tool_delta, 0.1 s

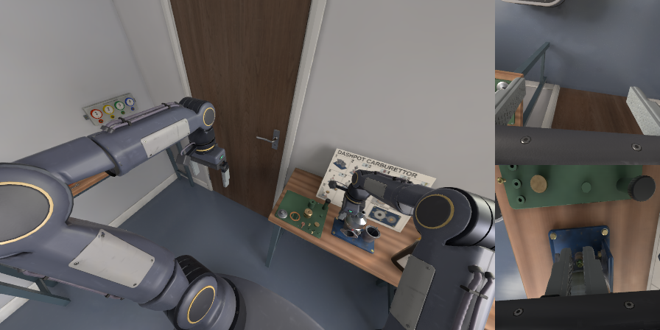R 409 647 378, 0 100 0, 51 0 86, 11. L -123 404 377, 0 100 0, -90 0 44, 110. Base. Camera 742, 0 68 73, 100 0 0

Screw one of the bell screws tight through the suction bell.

R492494500500500500499 L500500500500500500500 B500500500
